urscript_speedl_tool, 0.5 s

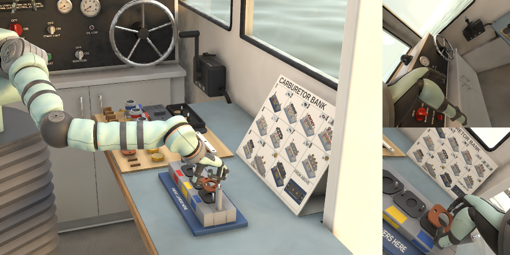R 49 694 1260, -2 100 9, 95 -1 33, 26, tips 13 13 91, 14 66 91, 6 38 53. L -669 403 2164, 0 100 0, -63 0 -78, 81, tips 13 10 103, 18 -89 104, 3 -89 105. Base. Camera 786, 0 39 92, 100 0 0

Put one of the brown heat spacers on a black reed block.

speedl(in_tool([0.001, -0.002, 0.001, 0.00, 0.00, 0.00]), a=5) # right
rq_move(220) # right
set_thumb([0.000, 0.000, 0.000]) # right
set_index([0.000, 0.000, 0.000]) # right
set_middle([0.000, 0.000, 0.000]) # right
speedl(in_tool([0.000, 0.000, 0.000, 0.00, 0.00, 0.00]), a=5) # left
rq_move(0) # left
set_thumb([0.000, 0.000, 0.000]) # left
set_index([0.000, 0.000, 0.000]) # left
set_middle([0.000, 0.000, 0.000]) # left
set_base([0.000, 0.000, 0.000])
